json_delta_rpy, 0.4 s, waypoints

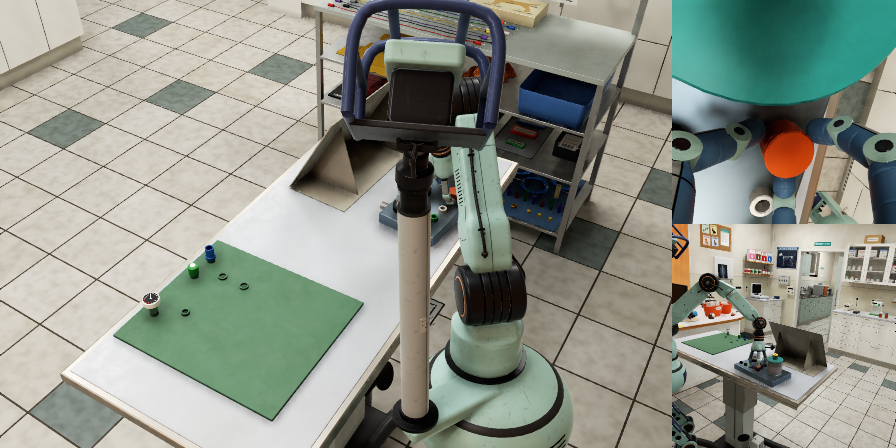R 444 -283 61, -10 -29 -95, -97 -18 16, 36, tips 0 -24 146, 22 15 147, -24 14 147. Base. Camera -721 733 1225, 67 -37 -64, -49 -87 0

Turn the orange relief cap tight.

{"arm": {"position": {"x": -1.9, "y": 0.4, "z": 0.3}, "rotation": {"roll": 0.4, "pitch": 0.1, "yaw": 44.5}, "grip": 0.28, "thumb": {"thumb_x": 0.0, "thumb_y": -2.4, "thumb_z": 0.0}, "index": {"index_x": 1.7, "index_y": 0.3, "index_z": -0.2}, "middle": {"middle_x": -0.4, "middle_y": 0.2, "middle_z": -0.3}}, "base": {"forward": 0.0, "left": -0.1, "turn_left": 0.0}}
